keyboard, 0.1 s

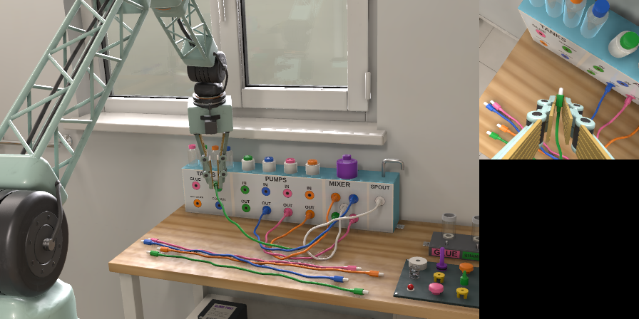R -105 594 1758, -1 99 16, 100 0 3, 13. Camera 761, -2 29 96, 100 6 0

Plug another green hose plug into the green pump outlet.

> d9 f11 w6 e4 x13
